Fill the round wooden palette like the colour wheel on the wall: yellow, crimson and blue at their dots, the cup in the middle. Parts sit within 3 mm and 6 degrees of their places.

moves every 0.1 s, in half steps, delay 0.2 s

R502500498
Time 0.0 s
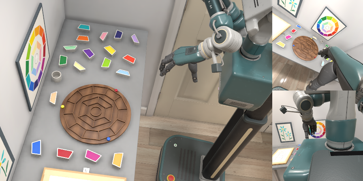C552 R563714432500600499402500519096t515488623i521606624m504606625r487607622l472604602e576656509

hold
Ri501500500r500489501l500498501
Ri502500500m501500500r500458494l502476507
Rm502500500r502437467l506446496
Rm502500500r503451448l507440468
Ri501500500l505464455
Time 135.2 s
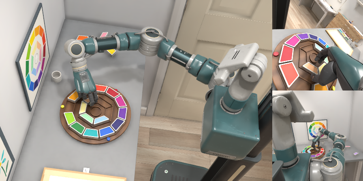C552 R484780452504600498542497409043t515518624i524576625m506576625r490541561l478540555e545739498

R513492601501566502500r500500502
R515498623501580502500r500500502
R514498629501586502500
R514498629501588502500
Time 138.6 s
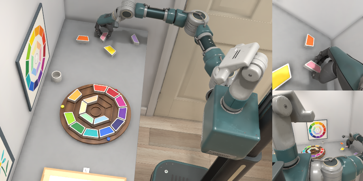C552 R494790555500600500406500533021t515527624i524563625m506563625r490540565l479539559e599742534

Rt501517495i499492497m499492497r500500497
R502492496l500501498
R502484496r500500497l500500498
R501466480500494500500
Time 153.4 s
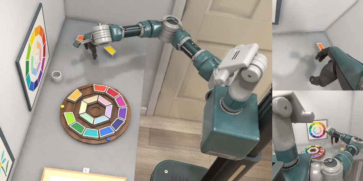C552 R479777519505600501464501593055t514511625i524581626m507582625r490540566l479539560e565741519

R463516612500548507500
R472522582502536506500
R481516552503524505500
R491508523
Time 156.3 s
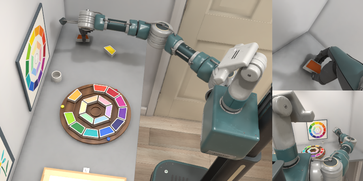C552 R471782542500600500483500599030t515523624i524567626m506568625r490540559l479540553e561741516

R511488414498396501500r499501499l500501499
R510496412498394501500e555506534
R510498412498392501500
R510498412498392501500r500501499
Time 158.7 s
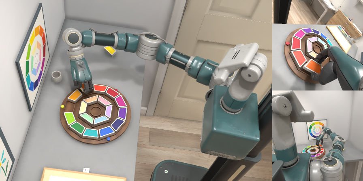C552 R479780464500600500541500409030t515523624i524567626m506568625r490542556l478542551e544745495

R501526497
R501520497
R502514496
hold
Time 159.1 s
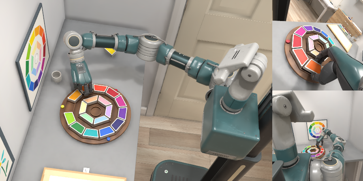C552 R479786464500600500540500408030t515523624i524567626m506568625r490542556l478542551e544748496

hold
hold
hold
Rt502514497i499493498m500495498
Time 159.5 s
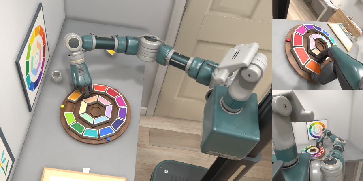C552 R479787464500600500540500408030t515523624i524567626m506567625r490542556l478542551e544748496

R502500499t501505499i500498499m500498499
Rt500499500i500501500m500501500
R503498498t500499500i500501500m500501500
R502490496t500498500i500502500m500502500
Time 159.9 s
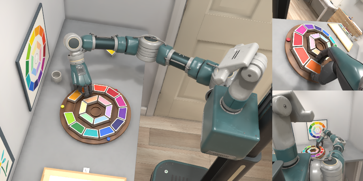C552 R479787464500600500540500408032t516521624i524568625m507569625r490542556l478542551e544748496

R503480498t500498500i500502500m500502500
R503464498t500495500i500507500m500506500r500499501l500499501
R504456502500502500500t500490500i500512500m500511500r500497503l500500503
R509460518502510499500t500493500r500499506l500499504
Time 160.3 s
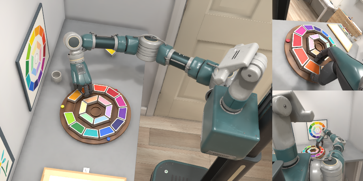C552 R479785464500600500540500408036t515519624i524571625m507571625r490542556l478542551e544748496

R516472540502522499500m500506500r500499505e528488539
R528486573500538500500l501497504e553502571
R536494596500552500500r500500502l501498503e575510587
R543500610500560500500r500500502l501499503e590512592
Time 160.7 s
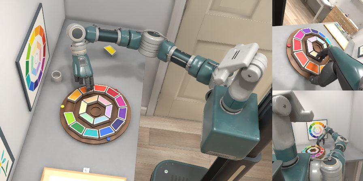C552 R481777472500600500526500403055t515511624i524582625m507582625r490540562l478540556e550745504

R544498612500562500500r500500502
R542500613500562500500r500500502
R542498613500564500500l500500501
R542500613500564500500
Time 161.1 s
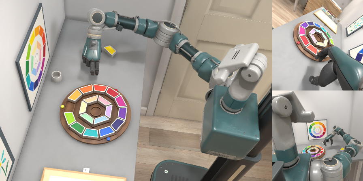C552 R490778496500600500483500401056t515511624i524582625m507582625r490540565l479539559e569747521

R542502613500562500500e592496543
R539508608500558500500e581494533
R535516599502554499500e571492525
R527520571502540499500
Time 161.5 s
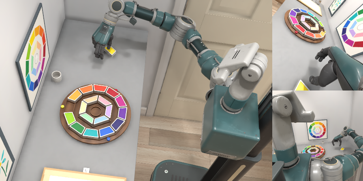C552 R498778520500600499442499418056t515511624i524582625m507582625r490540566l479539560e588746531

R517514544501526502500
R507508519
hold
hold
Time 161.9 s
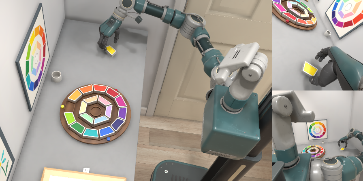C552 R502782531500600500426500433056t515511624i524582625m507582625r490540566l479539560e596746533

hold
R502506496t500505500i499495500m500495500
R502516496
R502524496t500505500i500495500m500495500
R501526497t500504500i500495500m500495500
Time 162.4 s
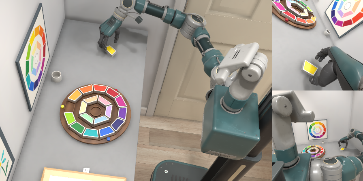C552 R502783531500600500426500432050t515514624i524579625m507579625r490540566l479539560e596746533

R501526497t500504500i500495500m500495500
R501522497t499504500i500495500m500495500
R501514497t499504500i500495500m500496500
R501508497t500504500i500495500m500496500
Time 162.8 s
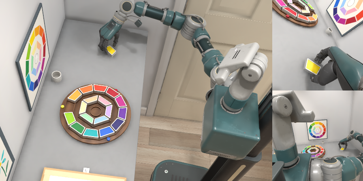C552 R502788531500600500427500432040t516518625i524573625m507573625r490540566l479539560e597748533

R503504498t500505500i500495500m500496500
Rt500500499i500499500m500495500
Rt500505499i500497499m500499499
Rt501512497i499494498m499497498r500501498l500501498
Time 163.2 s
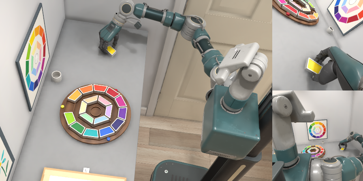C552 R502790531500600500427500432032t515521625i524568626m507569625r490540566l479539560e597748533

Rt502519496i499492498m499494498r500500497l501500497
Ri499492498m500493498r500500497l501500497
R501496497r500500497l501500497
R501490497i499491498r500500497
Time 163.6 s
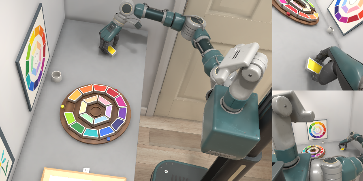C552 R502790531500600500427500432030t515523624i524568625m506568625r490540563l479539557e597748533

R497480492500502500500r500500497l500500498
R491460475500506500500r500500497l500500498
R482446450500512500500
R468446418502522499500r500501498l500501498
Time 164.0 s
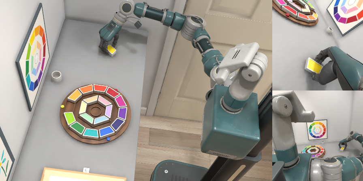C552 R501787530500600500425500434030t515523624i524568625m507568625r490540559l479539554e597748533

R456456391502530499500
R447474374500534500500e460490490
R446488368500536500500r499501499l500501499
R446494368500536500500
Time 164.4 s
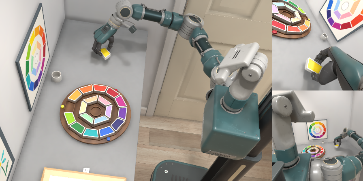C552 R492778510500600500414500449030t515523624i524568625m507568625r490541557l479540552e591746532

R445496367498536501500
R445500367498538501500r500501499l500501499
R446500368500538500500
R444498369500536500500
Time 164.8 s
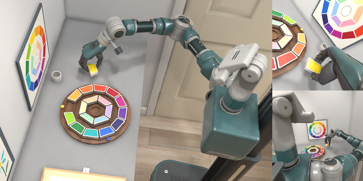C552 R481778483500600500404500472030t515523624i524568625m507568625r490542556l478541551e576745526

R444498369500536500500
R449502376498534501500e405494416
R453506387499532503500e417490416
R467510416501524502500
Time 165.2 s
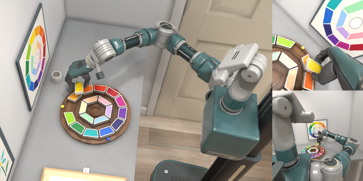C552 R469778456501600500400501496030t515523624i524568625m507568625r490542556l478542551e556744510

R480508446500516500500
R492502477
R499502491
hold
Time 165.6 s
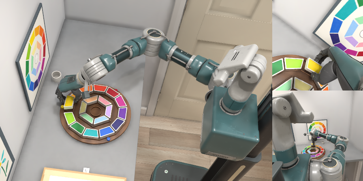C552 R464779444500600500400500509030t515523624i524568625m507568625r490542556l478542551e547744500

hold
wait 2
R502508499
R500518500
R500528500
